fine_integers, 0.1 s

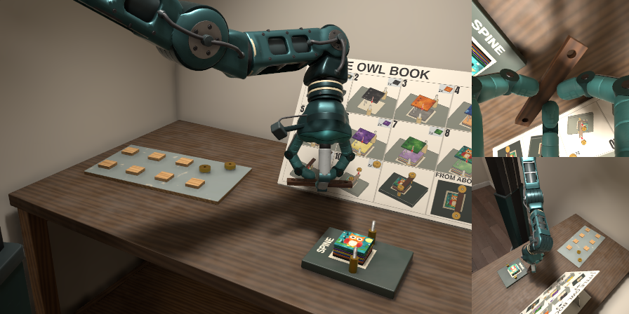R 359 -436 940, 4 -1 -100, 100 5 4, 20, tips 0 -22 136, 15 8 135, -14 8 135. Base. Camera -461 -374 1330, 92 10 -39, 12 -99 2
35853,-43630,94005,21413,22474,338,2046,0,-2211,13631,1456,841,13491,-1443,833,13530,0,0,0

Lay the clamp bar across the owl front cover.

34098,-44202,93891,19603,24319,382,545,0,-1696,13429,1237,688,13341,-1222,679,13367,-6,2,0
